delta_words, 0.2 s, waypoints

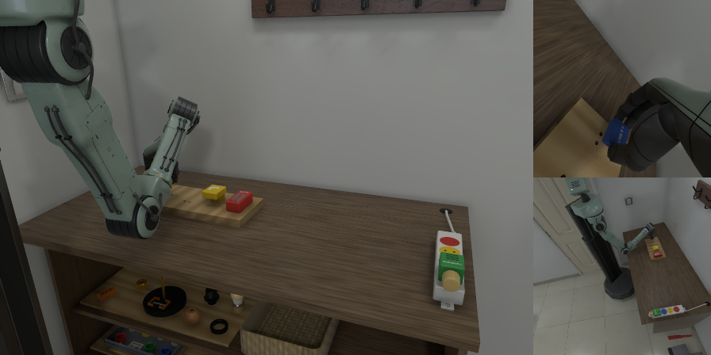R -331 461 1226, 11 96 26, -91 0 41, 37, tips 19 27 148, 31 83 150, 8 84 149, -14 49 72. Base. Camera 1347, -1 36 93, 100 3 0

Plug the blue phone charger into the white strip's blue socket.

R up 4 tipaway 0 close 15t505542484i497475493m499480492r500501497 B500500500
